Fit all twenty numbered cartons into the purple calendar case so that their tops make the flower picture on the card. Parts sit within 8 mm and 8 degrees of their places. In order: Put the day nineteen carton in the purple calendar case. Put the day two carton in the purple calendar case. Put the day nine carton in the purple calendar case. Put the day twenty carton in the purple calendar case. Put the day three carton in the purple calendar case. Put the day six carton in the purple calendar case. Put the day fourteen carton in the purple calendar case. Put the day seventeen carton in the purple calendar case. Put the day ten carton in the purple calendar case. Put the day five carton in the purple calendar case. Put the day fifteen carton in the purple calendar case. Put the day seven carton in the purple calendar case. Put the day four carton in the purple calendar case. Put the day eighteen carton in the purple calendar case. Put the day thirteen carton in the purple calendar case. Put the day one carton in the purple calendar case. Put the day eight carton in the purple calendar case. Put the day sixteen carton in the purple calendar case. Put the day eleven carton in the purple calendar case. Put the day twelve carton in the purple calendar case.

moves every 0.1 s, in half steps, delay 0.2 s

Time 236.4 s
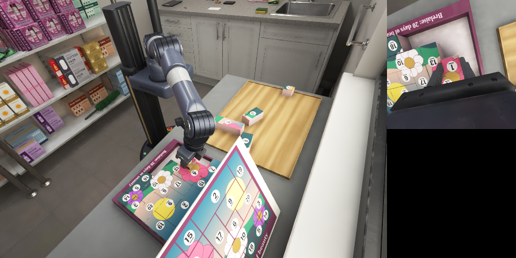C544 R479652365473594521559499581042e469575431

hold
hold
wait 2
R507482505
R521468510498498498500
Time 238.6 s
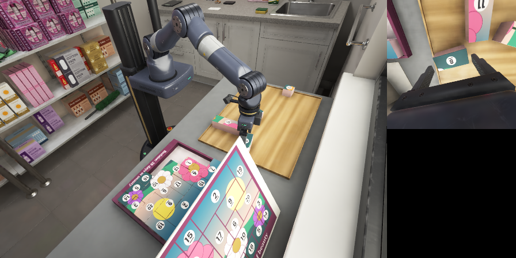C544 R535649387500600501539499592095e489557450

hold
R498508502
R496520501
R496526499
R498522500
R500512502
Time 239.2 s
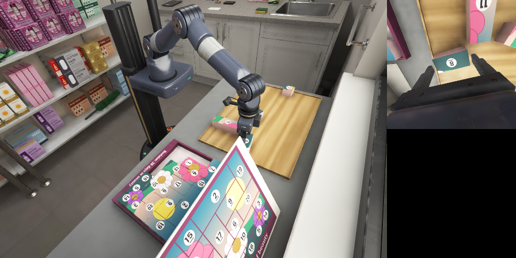C544 R535652387500600501539499592095e489559449

R500504502
hold
R498498502500500500485
hold
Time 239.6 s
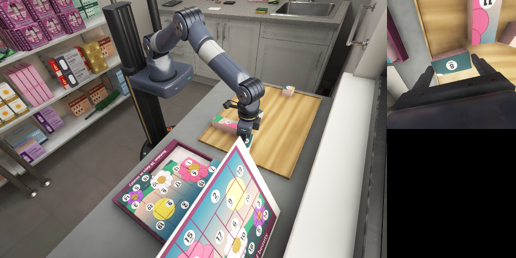C544 R535654387500600501539499592095e489560449

hold
hold
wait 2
R498474500500500500490
R498452500
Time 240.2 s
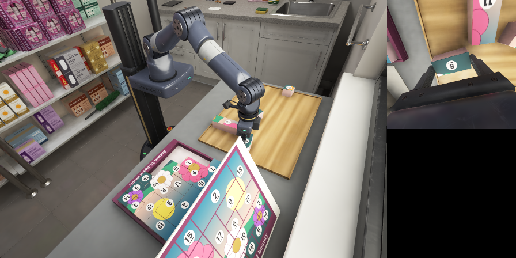C544 R535654387500600501539499592087e489560449

R494436499
R484438497
R453448490500504500500
R418470482502506500500
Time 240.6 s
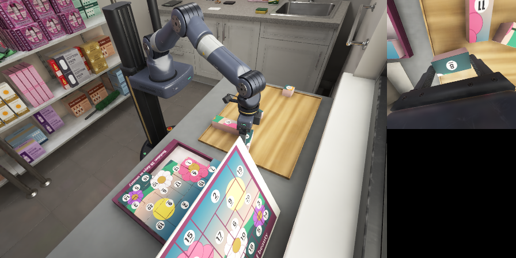C544 R534644386500600501539499592086e487554451

R393482474502508500500
R381490470500510502500
R377496469500510502500
R373498468500510500500
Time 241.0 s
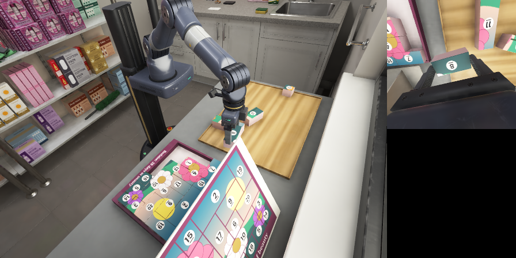C544 R516638382500600501544499590086e476547450

R373498470500512500500
R375500471500512500500
R379502469500510502500
R379502469500510502500
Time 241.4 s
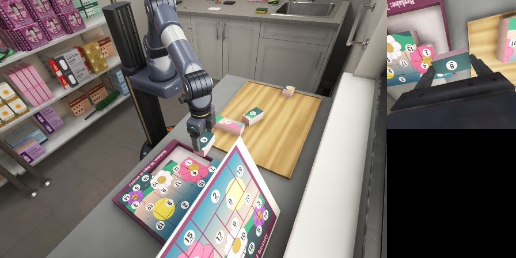C544 R488638375500600501551499586086e462543447

R379506471500510500500
R385510472498508500500
R408510478498506500500
R439510488500504502500
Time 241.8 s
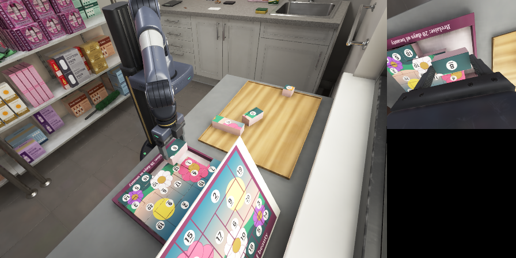C544 R462639369501600502557498582086e450544443

R470506495
hold
hold
hold
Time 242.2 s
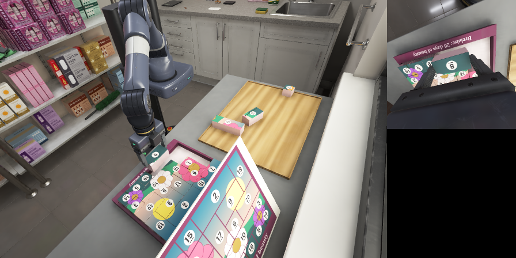C544 R451641366500600501559499581086e446546442

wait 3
R502504500
R502512500500500498500
R502518500
R500518500
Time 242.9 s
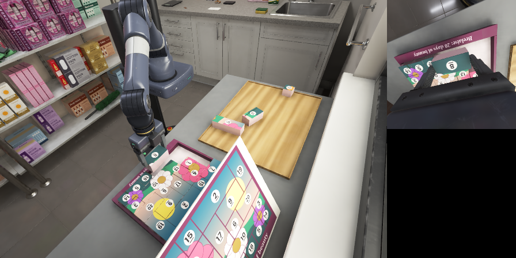C544 R451642366500600501559499581086e446547441

R502518498
R505518497
R503522496
R500522500
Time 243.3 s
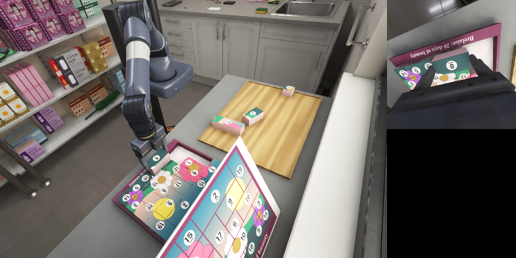C544 R452647365501600501559498581086e446549439

R498520500
R498514500
R498508500
hold
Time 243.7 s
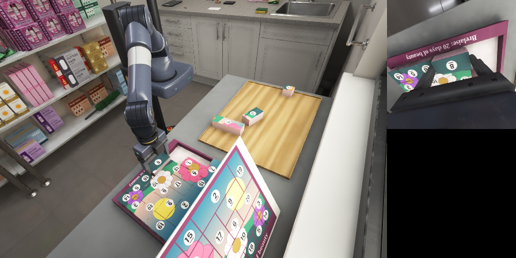C544 R452652365501600501559498581086e446552438

hold
hold
R500498502500500500510
R500498502500500500507
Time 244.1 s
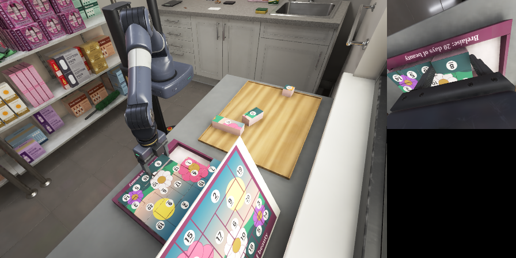C544 R452652364501600501559499581086e446552437

hold
hold
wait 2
R509484508498498500500
R523468518498494500500
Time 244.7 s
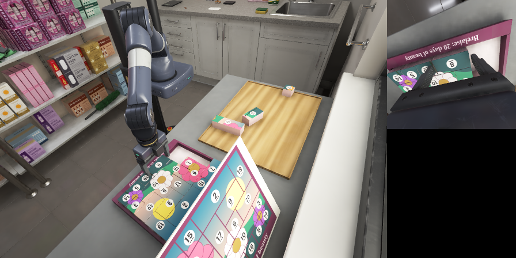C544 R452652364501600501559498581093e446552437

R555466536500484500500
R582476554500474500460
R600484566500468500460
R602490568500464500460
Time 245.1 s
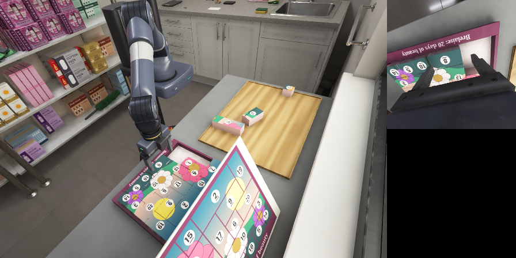C544 R463647371501600501549499587089e452545443

R604494568500462500500
R608496571500458500500
R604496568500458500500
R606498571500456500500
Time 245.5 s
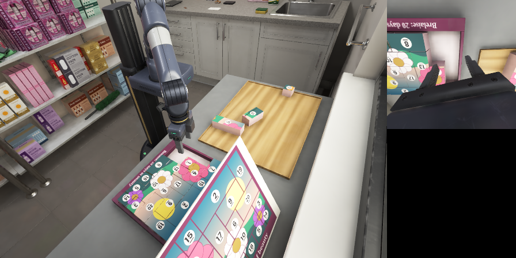C544 R486645386500600500522500597053e463538451

R606500571500456500500
R604500566500456498500
R604500568502456498500
R604500568502458500500
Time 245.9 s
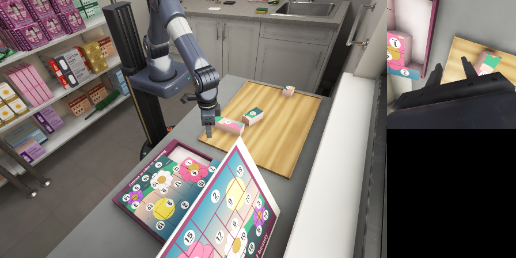C544 R509645401500600500489500599049e474536459

R604502568500460500500
R606504569500462498500
R602506566500464498500
R595508563500468500500
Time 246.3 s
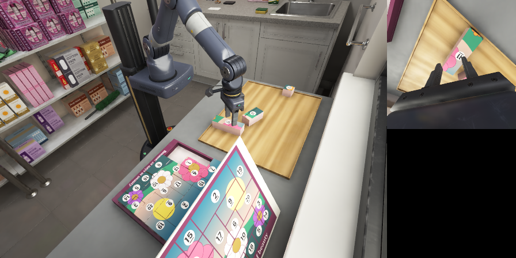C544 R533646415499600500459499591049e486538466

R575508549500478500500
R551508535500486498500
R524504516
R505500505500498498500
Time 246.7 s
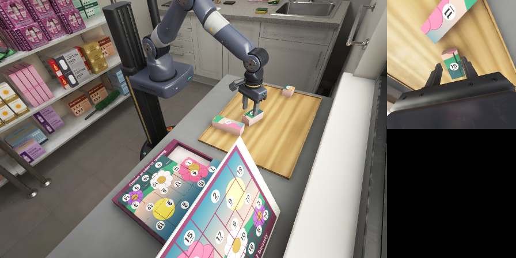C544 R548648425499600500444499583049e495542470

R498500500
hold
hold
hold
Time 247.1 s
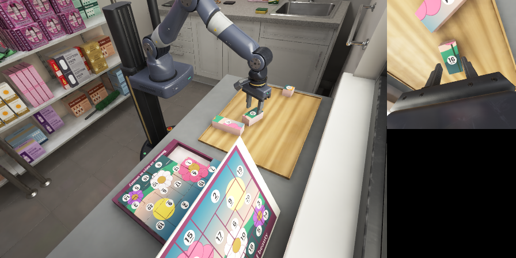C544 R550648426500600500442500582049e496542470

hold
hold
hold
R496498499
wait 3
R498512502
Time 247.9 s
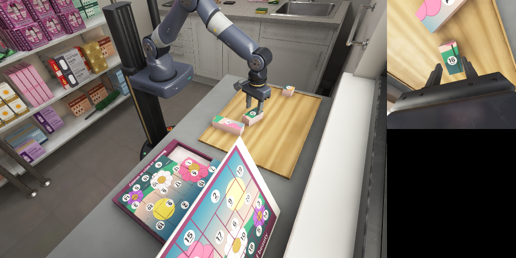C544 R550648426500600500442500582049e496542470

R496524501502498502500
R496528501
R498520502500500500500
R498512502
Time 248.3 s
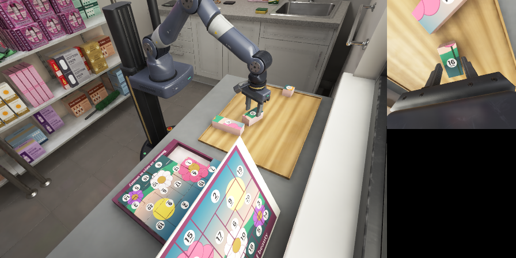C544 R550653426499600501442498581049e497545469

hold
hold
R498498502500500500486
hold
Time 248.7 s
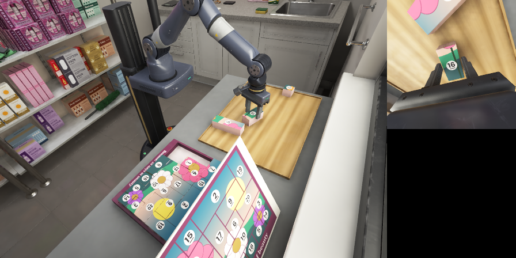C544 R550654426499600501442499581049e497545469

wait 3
R498498500500500500490
hold
hold
R498476500
R498452500
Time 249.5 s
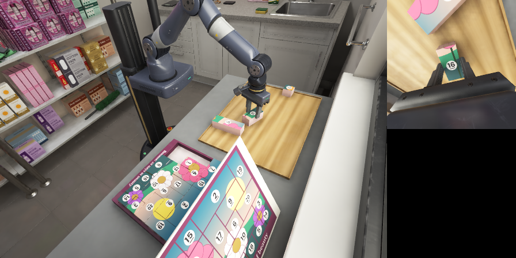C544 R550654426499600501442498581042e497545469

R494436499500498498500
R483436493500494500500
R456450474500478500500
R426470455500460500500
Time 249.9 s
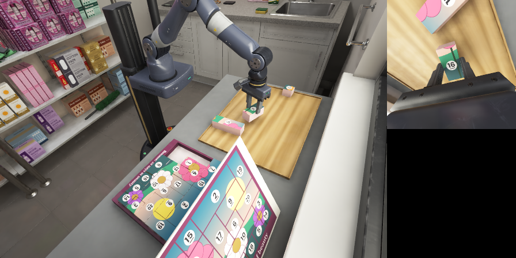C544 R548643425499600501440499580042e493540471

R403482439500444500500
R393490435500436500500
R391494435500430500500
R393496435500426500500
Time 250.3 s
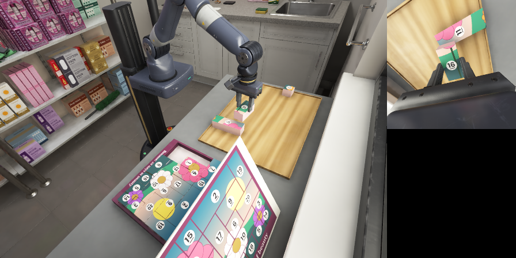C544 R533638416500600501418499557042e483535467

R397498438500424502500
R399500438498424502500
R399500440498426500500
R399500438500426500500
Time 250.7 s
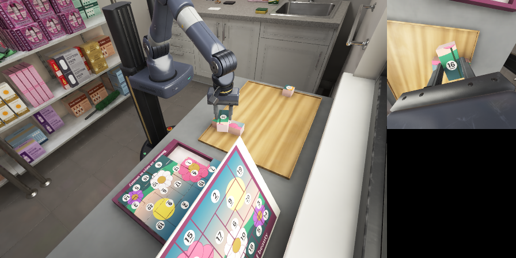C544 R510638402500600501400500505042e472533461

R395502436500424500500
R395504438500428502500
R393506437500432502500
R399508438498438500500
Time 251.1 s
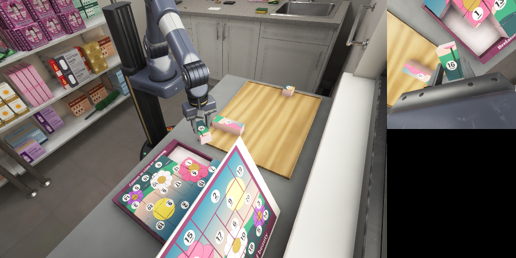C544 R488639388501600501412501452042e462535454

R419510452498454500500
R445510468500470502500
R472506485500486502500
hold
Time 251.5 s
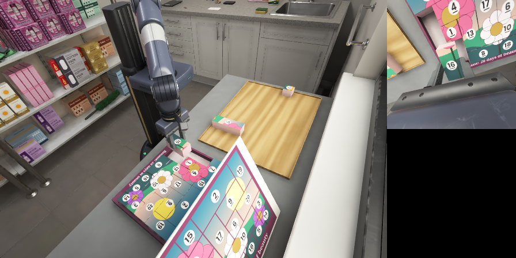C544 R468641377501600501438501422042e454540447

hold
hold
hold
hold
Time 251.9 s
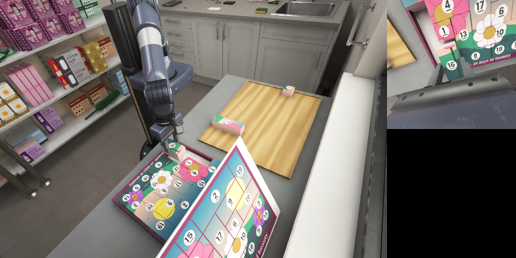C544 R466641375500600501441501420042e453540447

hold
hold
hold
R502498502
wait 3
R500506502500498500500
R499514504
R499518504
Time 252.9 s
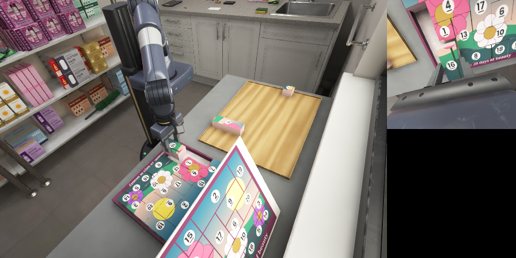C544 R467642375500600501441501419042e453541447

R500518502498500500500
R500518498
R503520494
R503522496
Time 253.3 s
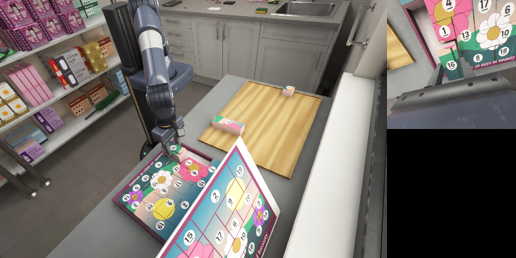C544 R467646375500600500441500419042e454542446

R500522500
R498518500
R496516499
R498508500
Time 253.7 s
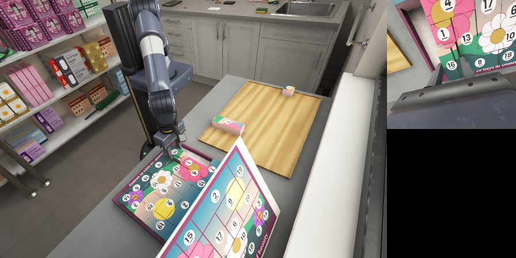C544 R467651375500600500441500419042e454545443

hold
hold
hold
R500498502500500500510
R500498502500500500506
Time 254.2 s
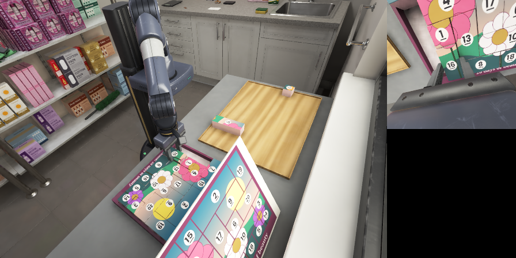C544 R467652374500600500441500419042e454546443

hold
hold
hold
hold
